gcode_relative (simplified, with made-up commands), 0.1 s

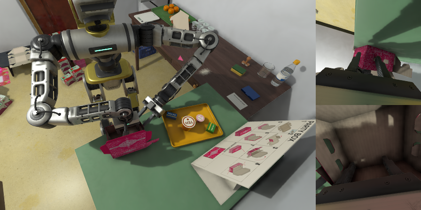R 389 17 853, 0 0 -100, 2 -100 0, 80. L 375 87 882, 33 -80 -50, 92 38 0, 43. Base. Camera 735 -5 1570, -51 25 -82, 34 94 7

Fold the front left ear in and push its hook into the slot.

T1 G91 G1 X0.0 Y0.0 Z0.0 A0.0 B0.0 C0.0 S80.0
T2 G91 G1 X2.6 Y0.1 Z-1.6 A0.3 B-0.1 C-1.4 S43.4
